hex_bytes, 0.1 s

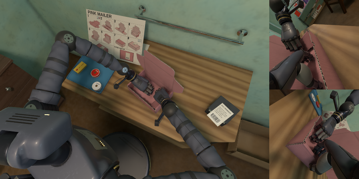R 64 896 350, 34 88 34, -70 -1 71, 36, tips 12 21 124, 21 73 125, 4 73 124, -13 72 122, -28 74 109. L -56 929 425, 16 98 15, -77 2 64, 82, tips 13 4 124, 19 -92 125, 4 -93 125, -13 -95 122, -28 -95 107. Base. Camera 945, -11 90 42, 99 12 0

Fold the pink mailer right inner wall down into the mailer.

8307F3829834834806DDD8048277F27FF7E97F58007DF7F68007E78008007E78008008008008008008004EF80180F7FF800800800800800800800800800800800800800800800
